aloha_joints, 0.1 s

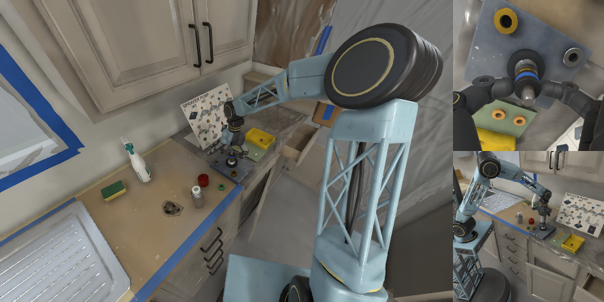R joints 0 29 34 105 -18 50 -42, 627 292 1014, 0 5 -100, 11 99 5, 31, tips 0 -30 158, 30 119 162, 0 25 160, -30 122 160. Torso joints 484. Base. Head 10 44. Camera 21 217 1640, 71 12 -70, 17 -99 0
[0.006, 0.507, 0.597, 1.837, -0.306, 0.870, -0.740, 0.21, 0.000, -0.030, 0.158, 0.030, 0.119, 0.162, 0.000, 0.025, 0.160, -0.030, 0.122, 0.160, 0.484, 0.000, 0.000, 0.000, 0.167, 0.771]

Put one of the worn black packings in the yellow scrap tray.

[0.006, 0.507, 0.597, 1.837, -0.306, 0.870, -0.741, 0.07, 0.000, -0.019, 0.153, 0.030, 0.121, 0.160, 0.000, 0.009, 0.152, -0.030, 0.121, 0.160, 0.484, 0.000, 0.000, 0.000, 0.166, 0.770]
